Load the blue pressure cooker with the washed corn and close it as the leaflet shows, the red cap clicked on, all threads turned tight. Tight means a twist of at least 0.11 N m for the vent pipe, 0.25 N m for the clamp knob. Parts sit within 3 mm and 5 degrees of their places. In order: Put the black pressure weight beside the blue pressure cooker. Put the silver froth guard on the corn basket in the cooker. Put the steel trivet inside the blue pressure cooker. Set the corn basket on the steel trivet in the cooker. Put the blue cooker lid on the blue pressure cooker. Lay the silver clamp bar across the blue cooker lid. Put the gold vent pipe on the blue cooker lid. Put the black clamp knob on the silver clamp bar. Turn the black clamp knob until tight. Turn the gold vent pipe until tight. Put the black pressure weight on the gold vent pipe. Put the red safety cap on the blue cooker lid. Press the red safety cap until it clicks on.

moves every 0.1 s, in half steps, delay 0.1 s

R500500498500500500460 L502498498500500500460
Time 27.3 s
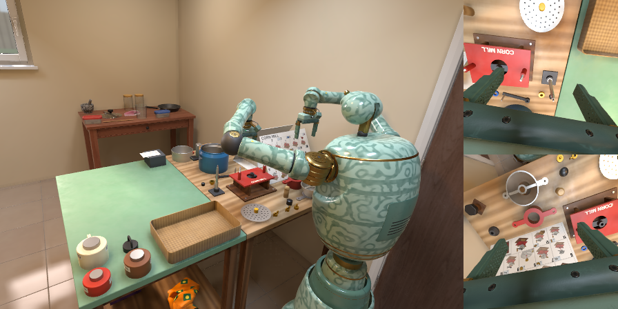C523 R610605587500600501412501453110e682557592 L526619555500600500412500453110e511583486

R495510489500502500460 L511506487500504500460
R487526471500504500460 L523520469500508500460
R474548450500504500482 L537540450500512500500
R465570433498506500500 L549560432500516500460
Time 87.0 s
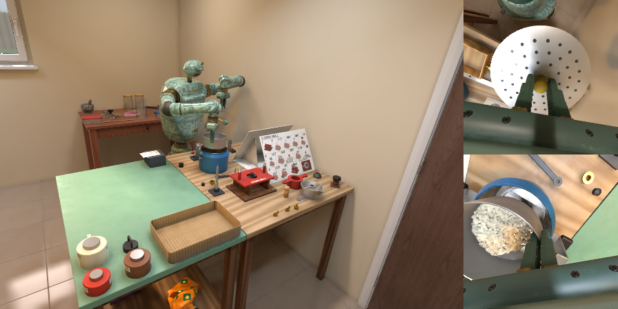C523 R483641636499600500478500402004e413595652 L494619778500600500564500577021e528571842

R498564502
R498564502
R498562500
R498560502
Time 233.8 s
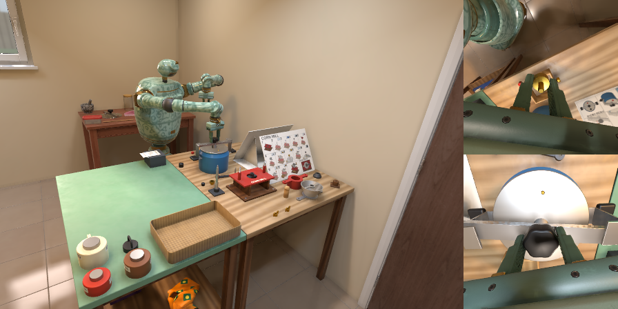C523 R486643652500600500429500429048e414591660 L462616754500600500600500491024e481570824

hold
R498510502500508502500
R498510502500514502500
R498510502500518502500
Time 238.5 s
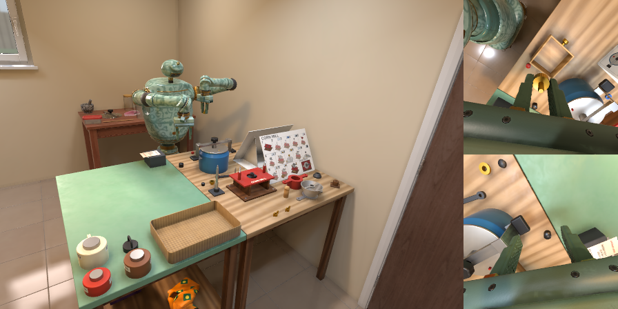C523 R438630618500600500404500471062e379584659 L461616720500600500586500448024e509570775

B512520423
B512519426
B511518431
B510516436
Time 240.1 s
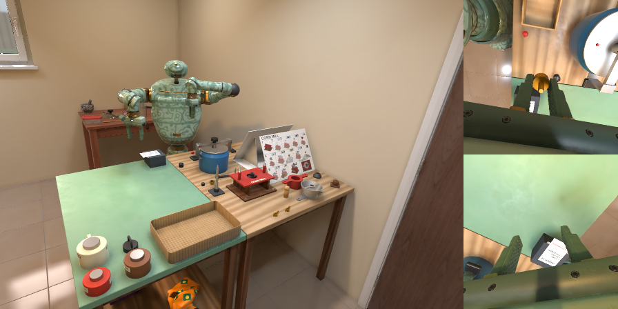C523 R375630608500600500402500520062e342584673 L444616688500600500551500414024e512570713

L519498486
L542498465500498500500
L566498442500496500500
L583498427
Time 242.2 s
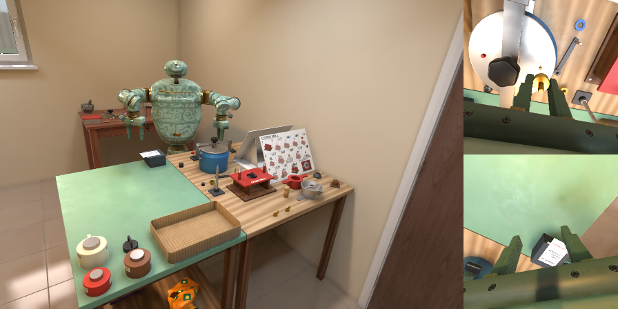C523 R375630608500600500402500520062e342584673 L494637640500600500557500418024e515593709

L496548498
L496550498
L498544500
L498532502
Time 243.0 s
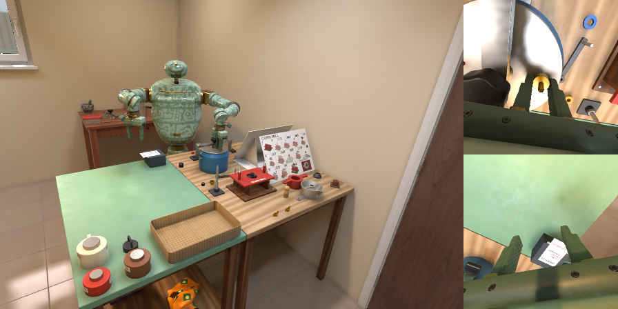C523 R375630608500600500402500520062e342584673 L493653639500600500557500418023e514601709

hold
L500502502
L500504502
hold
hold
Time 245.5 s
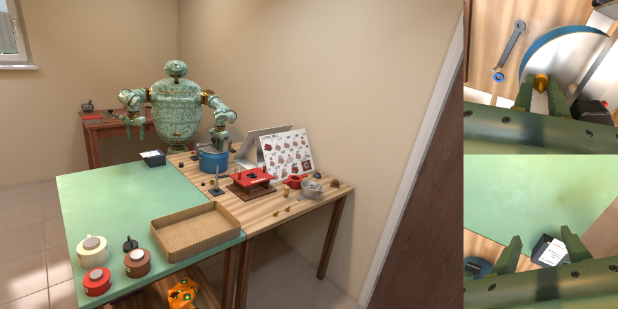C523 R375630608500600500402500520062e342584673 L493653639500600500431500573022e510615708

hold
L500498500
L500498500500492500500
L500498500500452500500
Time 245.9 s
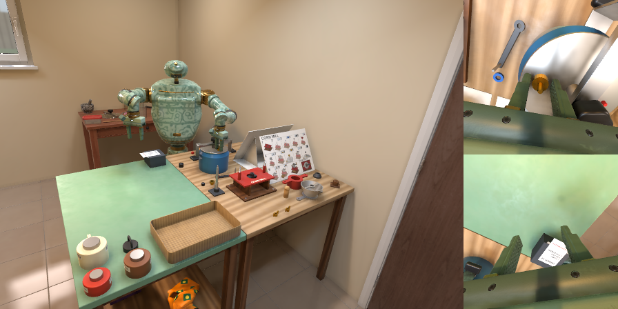C523 R375630608500600500402500520062e342584673 L493653639500600500431500572031e510615708

L500498502500410500500
L500498502498394500500
L500500502498390500500
L500500502500388500500
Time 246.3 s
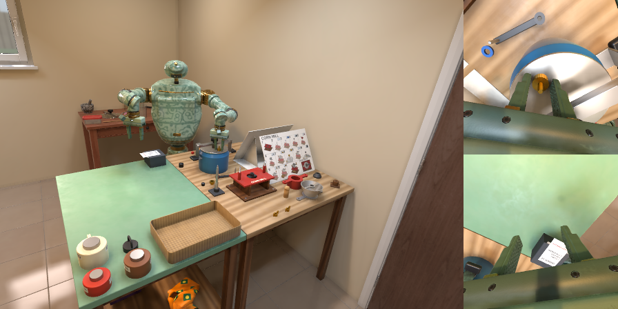C523 R375630608500600500402500520062e342584673 L493653639500600500401500515031e511612709

L500498500500390500500
L500498500498390500500
L500498502498390500500
L500498502500390500500
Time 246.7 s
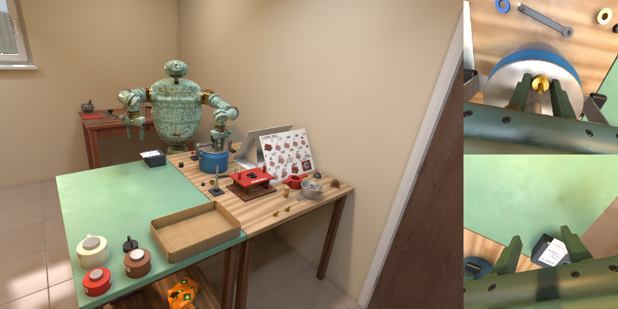C523 R375630608500600500402500520062e342584673 L493653639500600500424500435031e513609709

L500498502500390500500
L498498500500390500500
L498498500500390500500
L500498502500390500500
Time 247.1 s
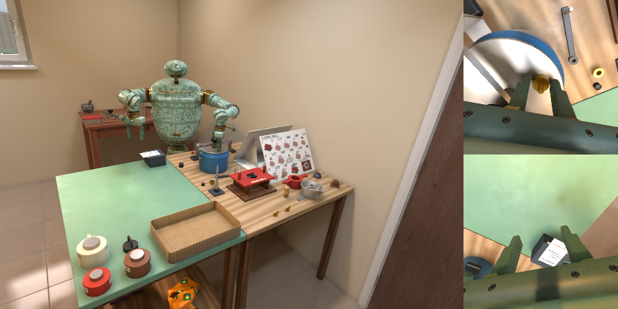C523 R375630608500600500402500520062e342584673 L493653639500600500487500401031e514605709

L500498502500388498500
L500498502500388498500
L500498500498390500500
L500500502498390500500
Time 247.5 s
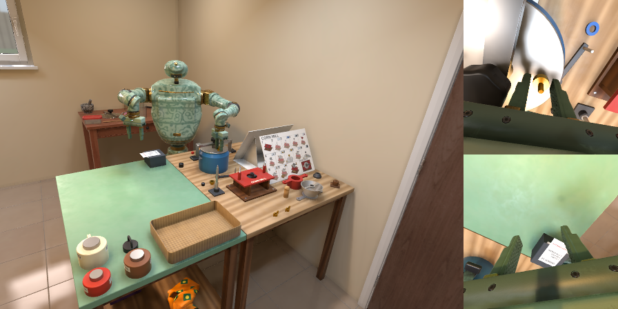C523 R375630608500600500402500520062e342584673 L493653639500600500573500432031e514601709

L500498502500390500500
L500498502500390500500
L498498500498390500500
L498498502498390500500
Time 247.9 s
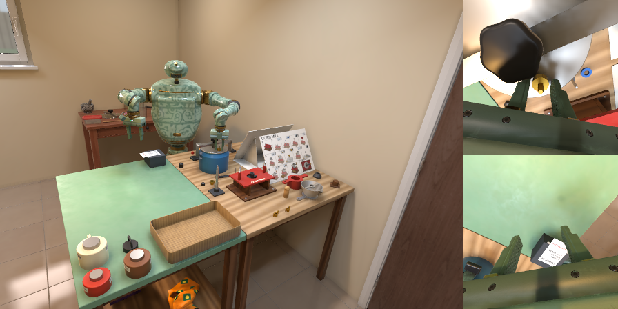C523 R375630608500600500402500520062e342584673 L493653639500600500600500510031e515598709

L500498502500390500500
L500498502500388500500
L500498500498388500500
L500498500498390500500
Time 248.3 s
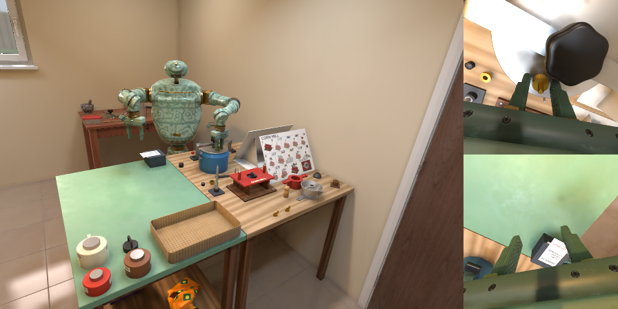C523 R375630608500600500402500520062e342584673 L493653640500600500559500581031e514594709

L500500502500398500500
L498498502500436500500
hold
hold
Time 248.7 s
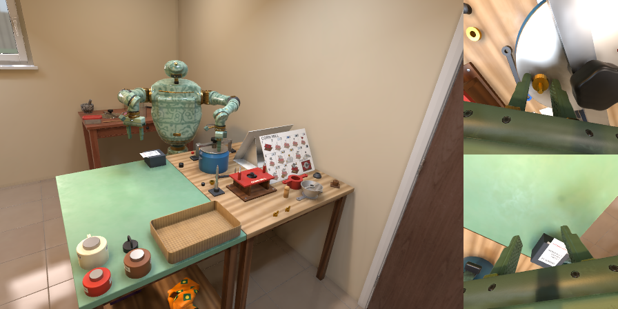C523 R375630608500600500402500520062e342584673 L493653640500600500503500600031e514591709

hold
L500500500500500500469
hold
hold
L500498502
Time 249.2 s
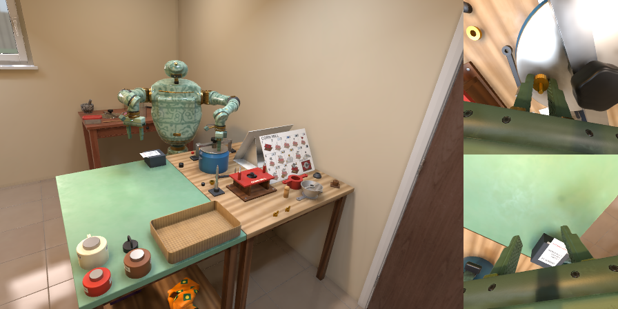C523 R375630608500600500402500520062e342584673 L493653639500600500503500600022e514591709

L500500502500524500500e500498500
L500502502500568500500
L500502502500600500500
L500502502500608500500
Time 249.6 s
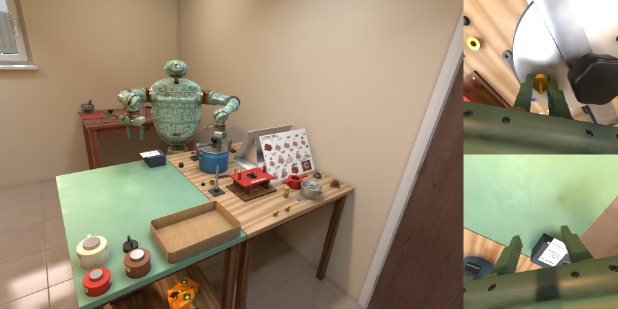C523 R375630608500600500402500520062e342584673 L493653639500600500517500599022e514591709

L500502502500608500500
L500502502502610500500
L500502502502610500500
L500502502502608500500
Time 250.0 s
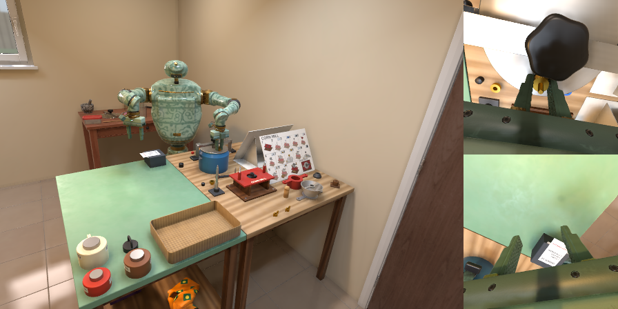C523 R375630608500600500402500520062e342584673 L493653639500600500589500546022e515596709

L500502502502608500500
L500502502502608500500
L500502502502610500500
L500504502502610500500
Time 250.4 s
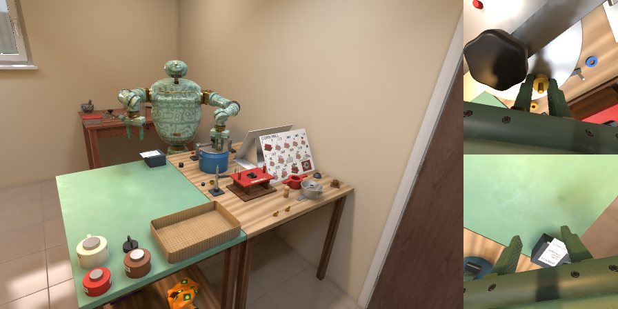C523 R375630608500600500402500520062e342584673 L493653639500600500594500466022e515600709

L500504502502608500500
L500504502502608500500
L500504502502610500500e498512500
L500504502502610500500
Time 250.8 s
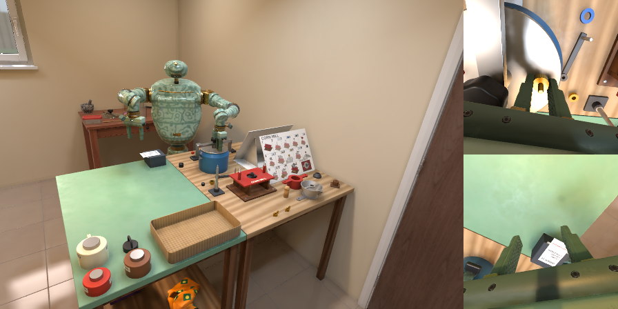C523 R375630608500600500402500520062e342584673 L493653639500600500539500408022e514604709

L500504502502608500500
L498504502502608500500
L498504502502610500500
L498504502502610500500
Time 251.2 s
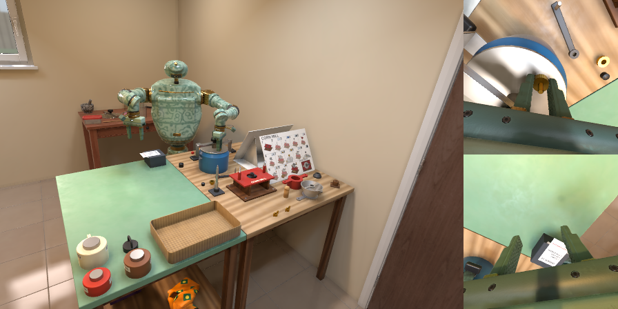C523 R375630608500600500402500520062e342584673 L493653639500600499458500409022e513607709

L500504502502608500500
L500504502502608500500
L500504502502610500500
L500504502502610500500
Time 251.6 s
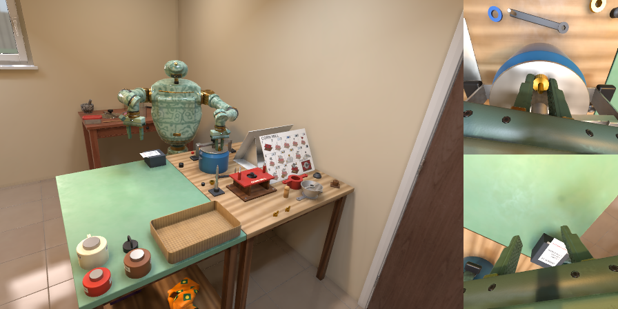C523 R375630608500600500402500520062e342584673 L493653639500600499405500469022e512611709

L500502502502608500500
L500500502502608500500
L500500502502584500500
L500500502502540500500
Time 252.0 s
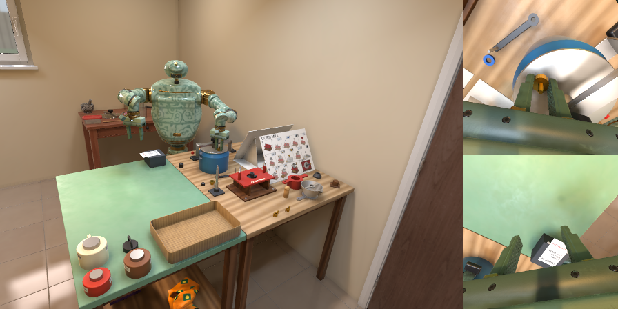C523 R375630608500600500402500520062e342584673 L493653639500600500413500550022e510614708

L500500502500510500500
hold
hold
L500500502500500500510
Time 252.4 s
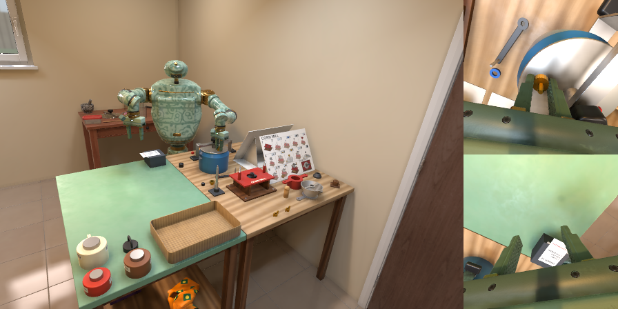C523 R375630608500600500402500520062e342584673 L493653639500600500423500564022e510615708

L500500502500500500509
hold
hold
L498498502500474500500
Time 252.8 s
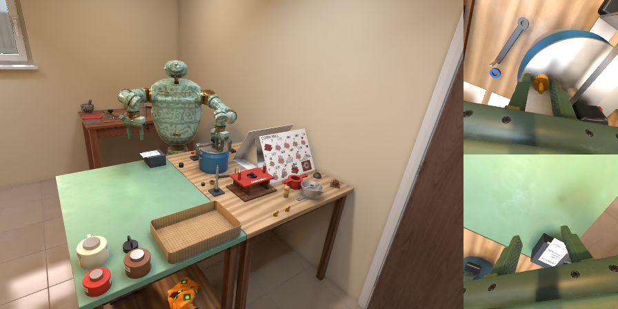C523 R375630608500600500402500520062e342584673 L493653639500600500423500564031e510615708

L498498502500430500500
L500498500500400500500
L500498500500390500500
L500498502498390500500
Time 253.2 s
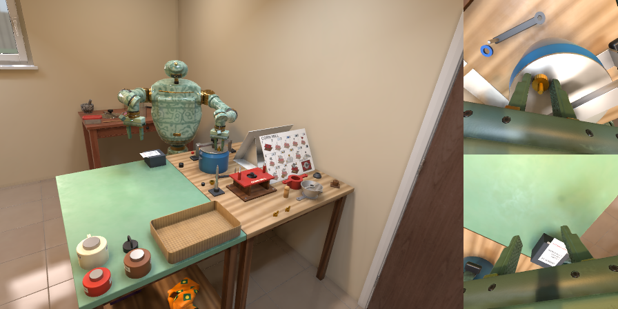C523 R375630608500600500402500520062e342584673 L493653639500600500401500514031e511613708

L500498502498390498500
L500498502500390498500
L500498502500388500500
L500498500498388500500
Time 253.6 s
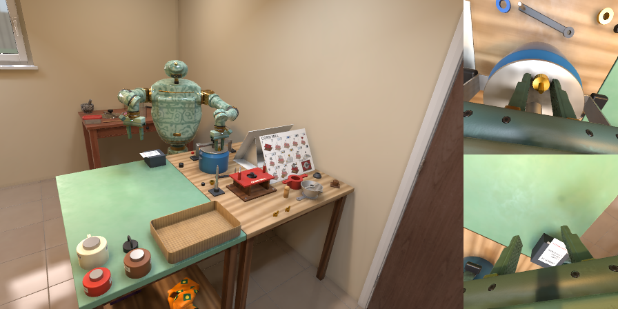C523 R375630608500600500402500520062e342584673 L493653640500600500424500435031e513609709

L500498500498390500500
L500498502500390500500
L500500502500390500500
L498498500498390500500
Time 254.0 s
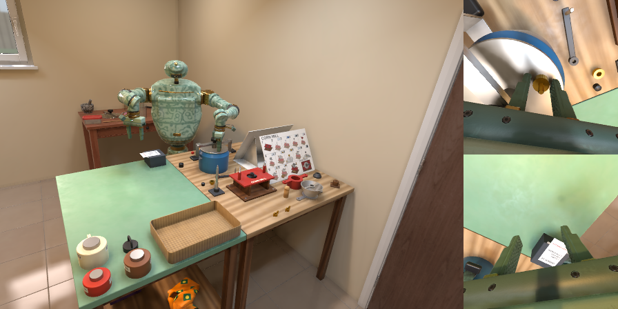C523 R375630608500600500402500520062e342584673 L493653640500600500498500400031e514605709

L498498500498390500500
L500498502500390500500
L500498502500390500500
L500498500500388500500
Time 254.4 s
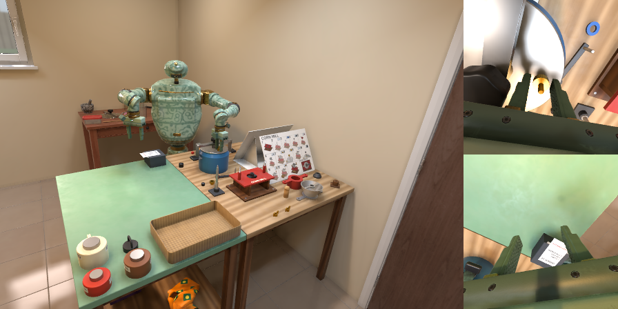C523 R375630608500600500402500520062e342584673 L493653639500600500574500432031e514602709

L500498502500388500500
L498498502498390500500
L500498502498390500500
L500498502500390500500
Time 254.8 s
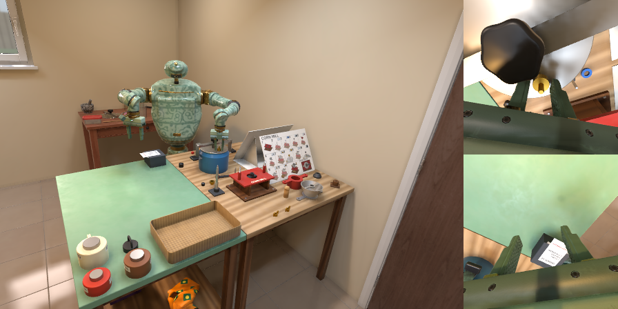C523 R375630608500600500402500520062e342584673 L493653639500600500599500510031e515598709

L500498500500390500500e498474500
L498500500498390500500
L500498502498390500500
L500498502500390500500
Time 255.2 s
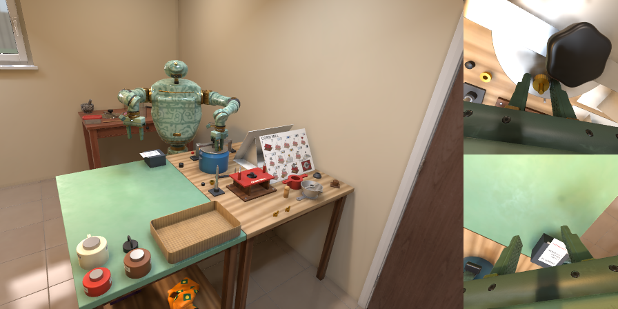C523 R375630608500600500402500520062e342584673 L493653639500600500558500581031e514593709

L500498500500390500500
L498498500500414500500
L498498502500460500500
L500498502500490500500
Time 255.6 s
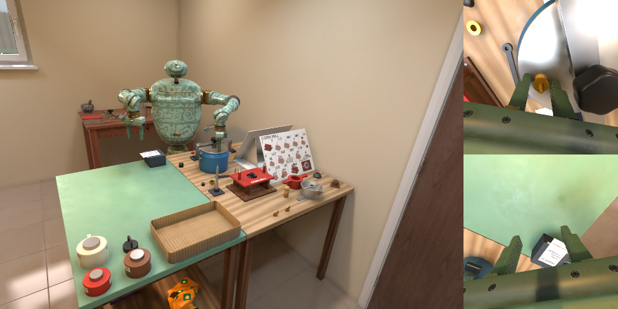C523 R375630608500600500402500520062e342584673 L493653639500600500492500600031e514590709

hold
hold
L498500502498502500469
hold
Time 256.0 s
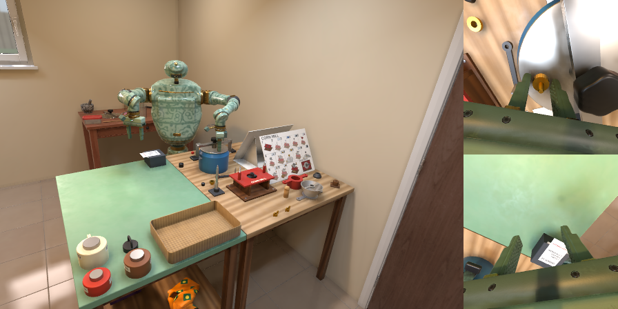C523 R375630608500600500402500520062e342584673 L493653639500600500491500600031e514590709

L500498502500500500500
L500498500
hold
hold
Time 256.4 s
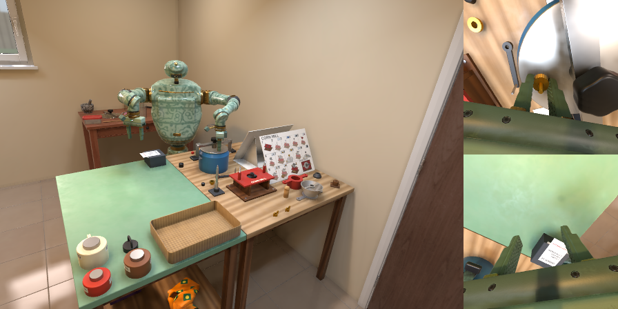C523 R375630608500600500402500520062e342584673 L493653639500600500491500600022e514590709

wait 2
L500500502500526500500
L500502502500570500500
L500504502500600500500
L500504502502610500500
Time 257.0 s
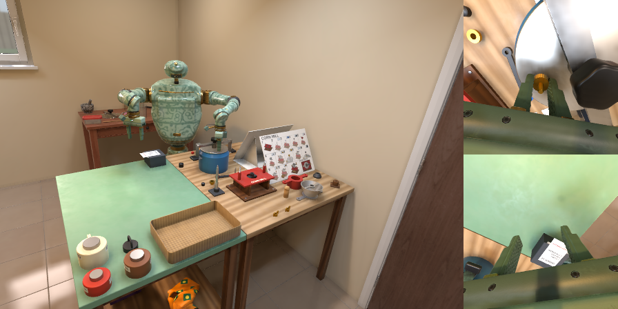C523 R375630608500600500402500520062e342584673 L493653639500600500516500599022e514591709

L500504502502610500500
L500504502502610500500
L500504502502612500500e500514500
L500504502502612500500
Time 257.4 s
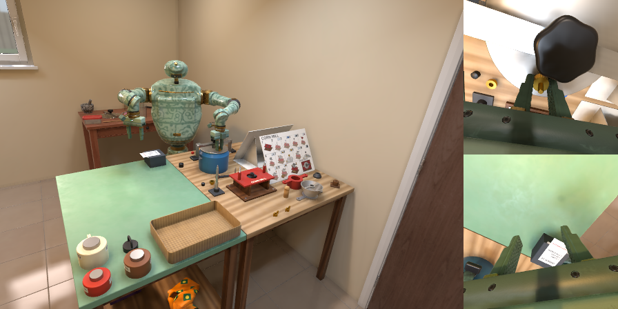C523 R375630608500600500402500520062e342584673 L493653639500600500584500555022e515596709

L500504502502610500500
L500504502502610500500
L500504502502612500500
L500504502502612500500
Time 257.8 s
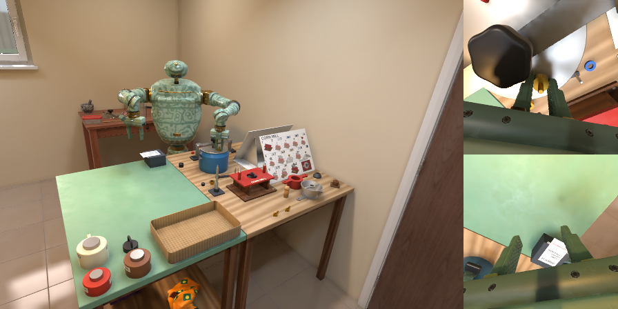C523 R375630608500600500402500520062e342584673 L493653639500600500596500474022e515599709

L500504502502612500500
L500504502502610500500
L500504502502610500500
L500504502502612500500
